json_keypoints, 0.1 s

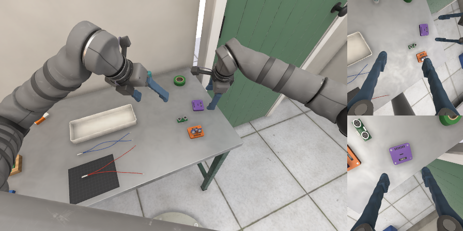R 609 -67 77, 24 8 -97, 96 13 25, 79. L 465 144 202, 37 -28 -89, -9 -96 26, 86. Camera 93 11 618, 59 9 -80, 15 -99 0
{"right": {"points": [580.4, -76.8, 193.2, 561.7, -73.4, 64.8, 656.7, -60.8, 89.5]}, "left": {"points": [420.4, 177.3, 308.3, 459.9, 93.1, 215.7, 469.8, 194.9, 188.0]}}

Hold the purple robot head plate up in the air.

{"right": {"points": [614.2, -41.2, 171.1, 571.3, -50.4, 48.9, 667.7, -29.0, 53.4]}, "left": {"points": [449.5, 134.8, 294.7, 491.4, 67.3, 190.3, 486.8, 171.9, 174.5]}}
